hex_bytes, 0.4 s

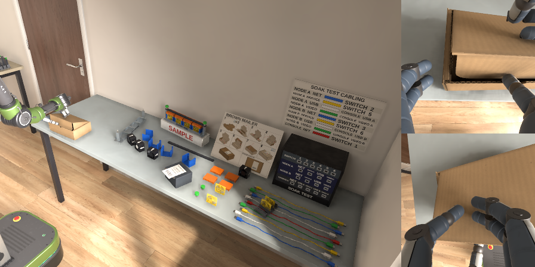R -850 1007 1726, -9 87 48, 81 35 -47, 10, tips 0 -14 146, 12 13 146, -12 12 146. L -933 1062 1705, 47 66 58, 83 -9 -55, 98, tips 0 58 146, 12 -58 147, -12 -57 146. Base. Camera 1143, 4 54 84, 100 -7 0

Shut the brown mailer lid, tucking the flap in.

7F8802809800800800E8480080080080080080080080D7FE8008008008008008003C7800800800800800800800800800800800800
